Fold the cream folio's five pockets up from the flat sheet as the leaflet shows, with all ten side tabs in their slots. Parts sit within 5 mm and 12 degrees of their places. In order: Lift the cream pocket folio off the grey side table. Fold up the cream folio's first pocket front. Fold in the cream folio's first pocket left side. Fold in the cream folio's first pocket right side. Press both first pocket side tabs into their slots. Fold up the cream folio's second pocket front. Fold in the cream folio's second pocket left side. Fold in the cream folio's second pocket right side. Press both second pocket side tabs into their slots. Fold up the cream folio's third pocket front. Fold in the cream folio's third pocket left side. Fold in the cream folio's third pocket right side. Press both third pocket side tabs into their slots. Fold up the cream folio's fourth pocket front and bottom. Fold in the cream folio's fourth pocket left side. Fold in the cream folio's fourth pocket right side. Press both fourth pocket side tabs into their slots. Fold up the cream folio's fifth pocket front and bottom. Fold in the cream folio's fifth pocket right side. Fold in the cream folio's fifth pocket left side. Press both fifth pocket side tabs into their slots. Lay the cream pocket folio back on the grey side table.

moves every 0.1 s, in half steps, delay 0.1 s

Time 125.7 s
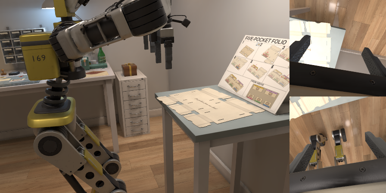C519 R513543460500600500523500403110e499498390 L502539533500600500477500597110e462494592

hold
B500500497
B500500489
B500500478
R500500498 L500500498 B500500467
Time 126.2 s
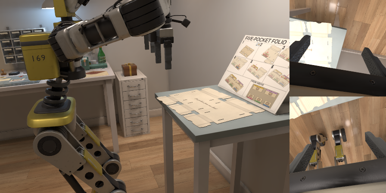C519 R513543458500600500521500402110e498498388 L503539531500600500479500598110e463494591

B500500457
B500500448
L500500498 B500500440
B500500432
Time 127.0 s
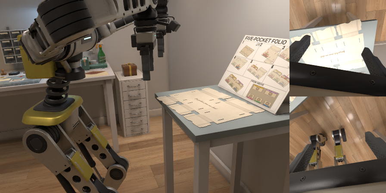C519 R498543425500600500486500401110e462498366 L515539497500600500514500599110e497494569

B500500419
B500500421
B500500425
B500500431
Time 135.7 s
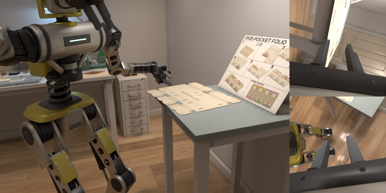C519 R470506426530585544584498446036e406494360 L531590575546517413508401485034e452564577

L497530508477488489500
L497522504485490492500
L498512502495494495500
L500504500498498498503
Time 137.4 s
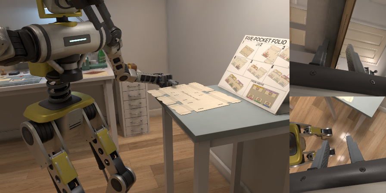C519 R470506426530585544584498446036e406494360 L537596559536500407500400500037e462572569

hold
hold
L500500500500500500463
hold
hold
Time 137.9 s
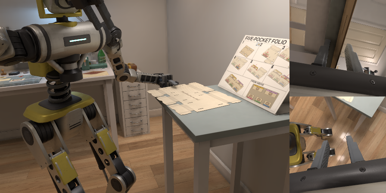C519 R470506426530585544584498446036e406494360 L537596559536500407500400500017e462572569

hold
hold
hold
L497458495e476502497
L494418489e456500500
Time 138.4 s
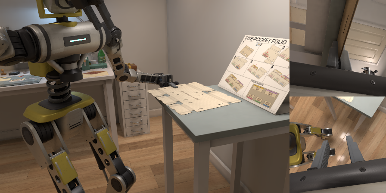C519 R470506426530585544584498446036e406494360 L537596558536500407500400500002e462572569

L488400486e453494505
L483406477500506502500
R502502502 L480428443496528512500
R502506502 L478454404493550523500
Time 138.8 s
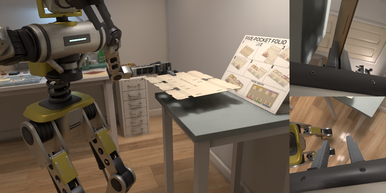C519 R470506426530585544584498446036e406494360 L534576554533501406502400499002e453571570

R504508503 L476468387493560531500
R502508502 L472470387499560534500
R501506504 L468468388505558535500
R501506504 L468470388511554536500
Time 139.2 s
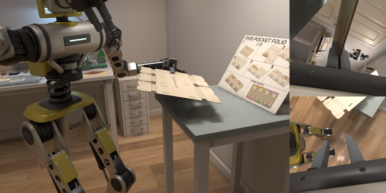C519 R470507427530585544584498446036e406494360 L528569530491502400524403496002e461567574

R502506502 L469470390515548535500
R502508502 L469470392521544533500e568480502
R502508502 L469470394528538530500
R504506503 L471472395532530527500
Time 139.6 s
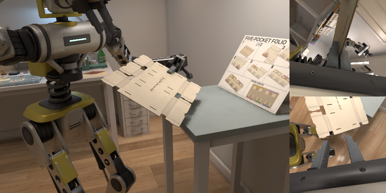C519 R471509428530585544584498446036e407494360 L521562507456508411542414471002e474563575

R504506503 L473472393535522523500
R501506504 L475474391538514520500
R501506504 L478476390538506514500
R502506502 L480476390537498509500e577464469
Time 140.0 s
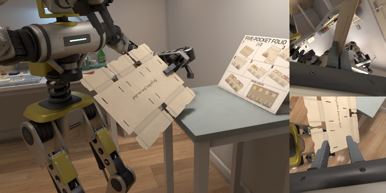C519 R471510428530585544584498446036e407495360 L515557485440522423548433444002e491554574

R502508502 L480478390536490503500e571478456
R502508502 L480478388533486497500e567490443
R501506504 L478478390527484492500e565500429
R502506502 L477480392524484489500e560506418
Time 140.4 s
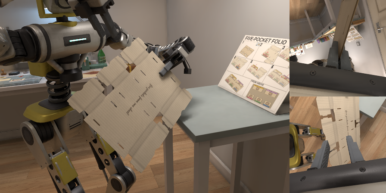C519 R472512429530585544584499446036e408495360 L509552461444540428553450431002e507549565

R502504502 L478484412516486488500e547506424
R502504502 L483488435510490489500
L491494466
L498496488500498498500
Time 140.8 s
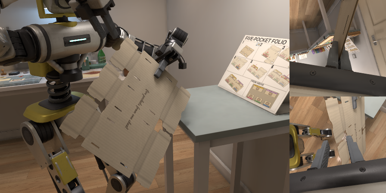C519 R472513429530585544584498446036e408496360 L504549445453553429555454430002e517550550

hold
hold
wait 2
R498498500
hold
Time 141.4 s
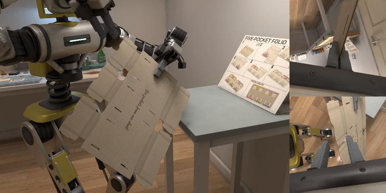C519 R472513430530585544584498446036e408496360 L504549444454553429555454430002e517550548

hold
hold
R535504483497504493500 L500500500515482522500
R567512469496506489500 L500500498528466544500
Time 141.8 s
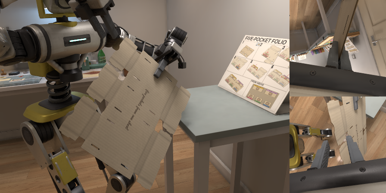C519 R472513429530585543584498445036e408496360 L504549444454553429556455431002e517550548

R578534479496506489500 L500500498529464549500
R569554498497504493500 L500500500523472540500
R549556511499502496500e529514506 L500500502513484522500
R528544516498502498500 L500500500
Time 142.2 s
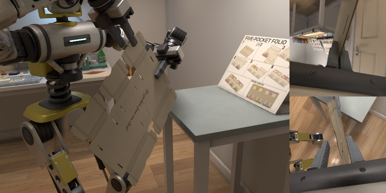C519 R487521426537584540582491443036e414499361 L504549444454552428580490441002e518548549

R510524512
R503508507500500498464
hold
R500500500500500500500
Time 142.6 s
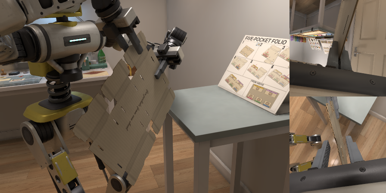C519 R490525428538584539581490442019e417500361 L504549444454553428581491442002e518548549

hold
R496500501 L500500500499502496500
R482504514501496504500 L500500500487516478500
R466510527505494509500 L500500500474530458500
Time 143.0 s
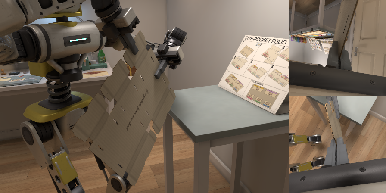C519 R489525428538584540581490442001e417501361 L504549444455553428580488441002e518548550

R462518537504492511500 L500500500469538449500
R464524539504492511500 L500500500467540447500
R470530540504492511500 L500500500467540447500
R476534541504492511500 L500498500468540445500
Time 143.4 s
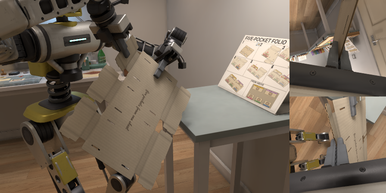C519 R482529436530584545584498446001e417502361 L504549444455553428549448430002e517550549

R484540538504492511500 L500498500466540444500
R491544537504492513500 L500500500465540446500
R497546536504492513500e532514513 L500500500467540447500
R503548533503492510500 L500500500467538447500e495516491
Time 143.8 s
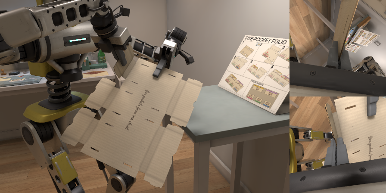C519 R479537444521584550587507451001e422506362 L505549444454552428503420440002e517552548

R510550530503492510500 L498500500467538447500
R516550527504494513500 L498500500467540447500
R525550522504494511500 L500500500467540447500
R530550516503494510500 L500500500467538447500
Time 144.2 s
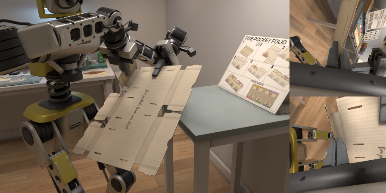C519 R481548450512583554589516456001e429511365 L504549444454552428456416467002e516555546

R535546511503494510500 L500500500467538447500
R535540507503494510500 L498500500471536449500
R524526503501496506500 L500500500483524467500
R510510501
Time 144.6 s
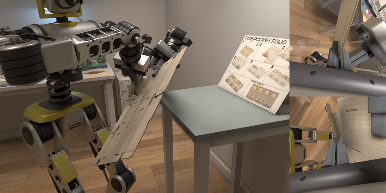C519 R488557453503582557589524462001e436518369 L505549444455552428423436501002e515556545

hold
hold
R480480495497504495500e486474488 L498500500517482525500
R463460493493506491500 L498500500531464549500
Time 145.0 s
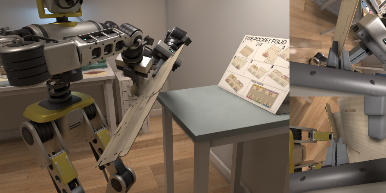C519 R488557453503582557589524461001e437519370 L505549444455552428423436502002e515557545

R460450486492508489500 L498500500538456558500
R468448483494506489500 L500500502538456558500
R475446476494506489500 L500500500538458560500
R480444471494508489500 L498500500538458560500
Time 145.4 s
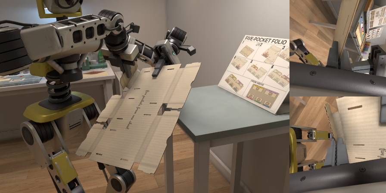C519 R481547450513584553589514456001e429512365 L505549444455553428462416462002e516554546

R489446466494508489500 L498500500538456560500e502494502
R497452465493506491500 L500500500534460556500
R501470478 L500500500523474536500
R501490492498502498535
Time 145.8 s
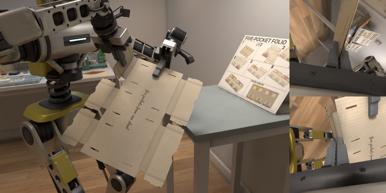C519 R479536443522585548587506451001e422505362 L504549444454552428511423437002e516553547

hold
hold
hold
R499494496
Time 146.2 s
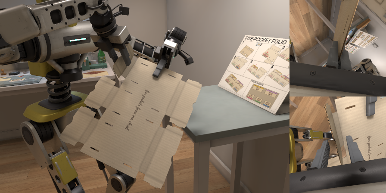C519 R479536443523585548587505450036e421505362 L504549444455553428514425436002e517552547

R491466480
R488436472
R505426505e510458514
R531436549e553448538
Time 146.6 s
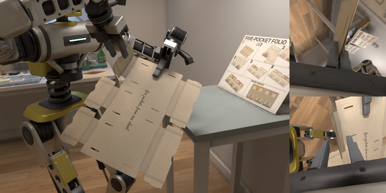C519 R477527439523585548586505450036e418502361 L504549444455553428513425436002e517552547

R544468575e572458549
R542498573
R529520553 L500500500498500500500
R516530531 L500500500
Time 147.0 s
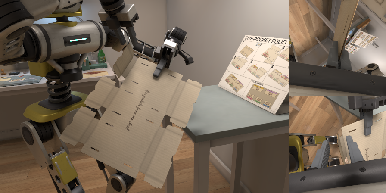C519 R485521453522585548587505450036e431494370 L504549444455553428513425436002e517552547

R506522513
R501508504500500500464
hold
hold
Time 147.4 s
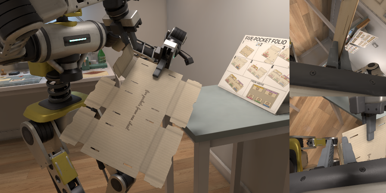C519 R487525456522585548587505450004e435495372 L504549444455553428513424436002e517552547

hold
R500500498502506502500
R505500495509536520500
R509502491519568539500e488482498
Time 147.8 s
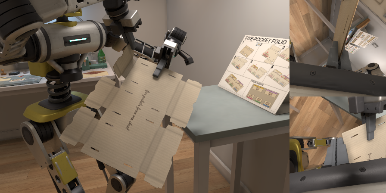C519 R487525456523585548584507446001e434495372 L504549444455553428513424436002e517552547

R510504487523584550500e486476500
R508504487523588550500e484478498
R504506486523590552500e482478497
R502508486525590552500e480478497
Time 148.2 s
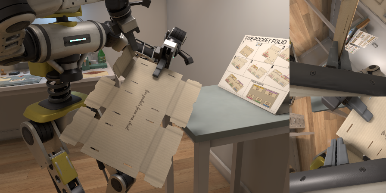C519 R489526453523585548531540414001e432491372 L504549444455553428513424436002e517552547

R498508486523588552500e480476497
R496506487523588550500e480476499
R492508489523588552500e478474499
R491506491523582548500e478476501
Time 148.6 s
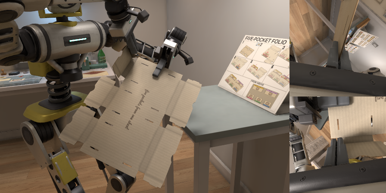C519 R489528450523585548458553426001e428486371 L504549444454552428513424436002e517552547

R493502495516552531500
R496500499506520513500
hold
hold
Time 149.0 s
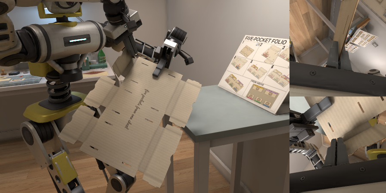C519 R488529449523585548428548449001e424483371 L504549445454552428514424436002e517553547

R503494505492468483500
R505492509485438465500
R506492511482426459500
R504492513483430461529e518518501
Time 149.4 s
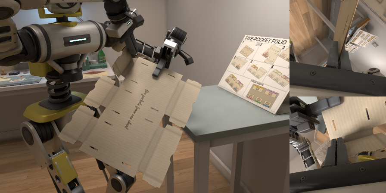C519 R489528450523585548453553429001e426485371 L504549445454552428514424436002e517553547

R501494508490454474500
R499498504496480489500
R500500500
R499494496
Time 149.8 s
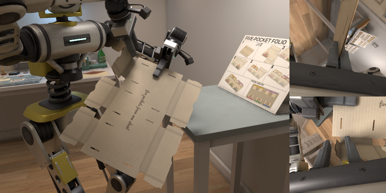C519 R489527451523585548482552417030e428487371 L505549444455553428513424436002e516552547

R492468483
R485448467501506504500
R476468460509536522500
R469504461518570541503
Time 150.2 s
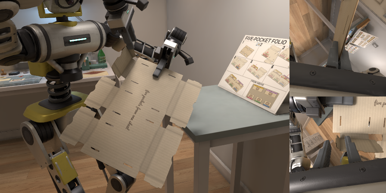C519 R487520447523585548477553418030e426486370 L504549444455553428513424436002e517552547

R467524463523588550500e444488482
R469526465523590552500e441484485
R469524465523590552500e443486488
R469524463523590552500e445490488
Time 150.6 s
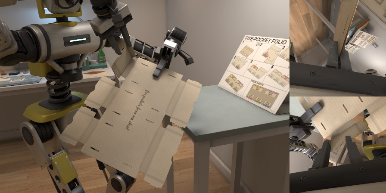C519 R480525439522585548419544461033e414484366 L504549444455553428513424436002e517552547

R467526463523590552500e445492490
R468528467523588550503e449494493
R477542478522580546500e464496495
R487554494519568539500
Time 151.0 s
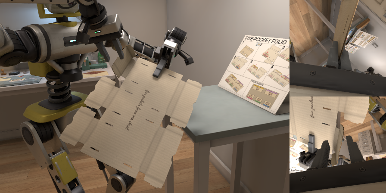C519 R473530432523585548404511526036e403482364 L504549444455553428513424436002e517553547

R497554510511540524500
R506544517503514508500 L500500500
R506526513
R503508507498500500464
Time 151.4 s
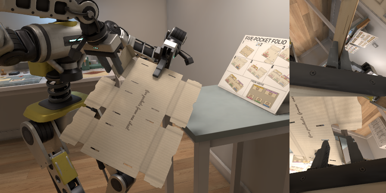C519 R473541434522585548413494549036e403482364 L504549444455553428513424436002e517552547

hold
hold
hold
R500500498499494496500
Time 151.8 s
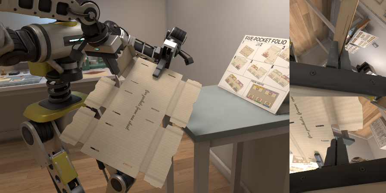C519 R473541434522585548413495550001e404482365 L504549444455553428513424436002e517552547

R507500497491464478500
R513500496483430461500
R517498496479414452500e516530490
R516496498477412450500e517526492
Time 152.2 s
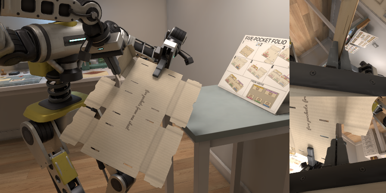C519 R475541433522585548403515518001e406485363 L504549444455553428513424436002e517552547

R516494502477412448500e519524495
R516494504477412448500
R515494508477412448500
R513492510477412448500
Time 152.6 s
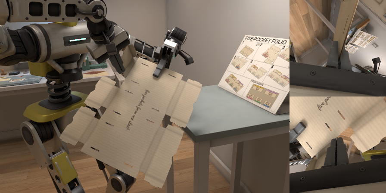C519 R478540434522585548425546453001e409490362 L505549444455553428513424436002e516552547

R510492512477412448500e520518501
R508492513479418452500e518512503
R504494511486448470500
R503498505496484489500
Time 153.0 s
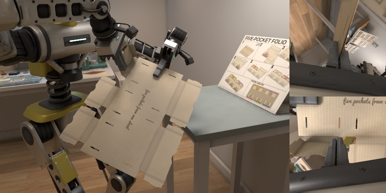C519 R479538436522585548483552416001e413495362 L505549445454552428513424436002e516552547

R501502496506526513500
R499506492515558533500
R497508492518574541500
R495506491519572539529e484478502
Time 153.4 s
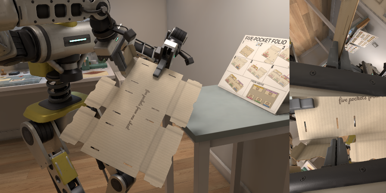C519 R479539435522585548459553426001e413495361 L505549444455552428513424436002e517553547

R497504495513548524500e488482502
hold
R500502500500504502500
R499494496
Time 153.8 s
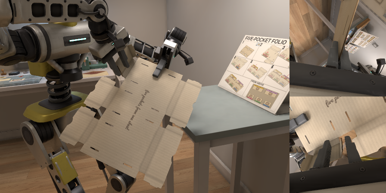C519 R479540434523585548433550444030e411492362 L504549444455553428513424436002e516552547

R490468482
R488440468500498498532 L500500500503496505500
R511432469496492489500 L500500500517482525500
R540436477489486480540 L500500500530466547500
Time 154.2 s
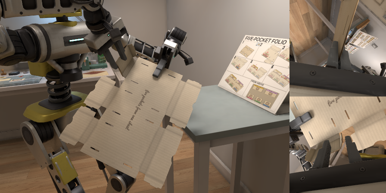C519 R477531430524584548434550444048e407491361 L504549444455553428517426435002e517552547

R559442484485482476533 L502500500536458560500
R563446483485482476536 L500500500534458559500
R555460484489486480500e526482516 L500500500528466546500
R540474490492490487500 L500500500520478529500
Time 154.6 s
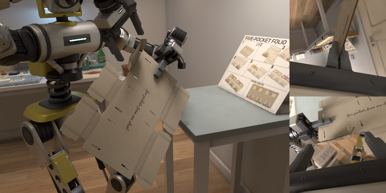C519 R489519426532584543451554431108e411488364 L504549444454552428561460432002e517550548

R521488495 L500498500510488516500
hold
hold
hold
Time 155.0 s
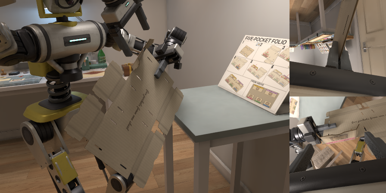C519 R493517425534584542455554428108e414486365 L504549444455553428570471435002e518549549

R507520509
R514538516
R514538516
R511524510500500500497
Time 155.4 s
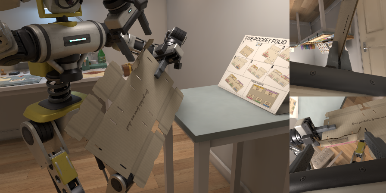C519 R495522427534584542455554428108e416487365 L505549444455553428570470434002e518549549

R505510505500500500496
hold
R500500500500500500497
hold
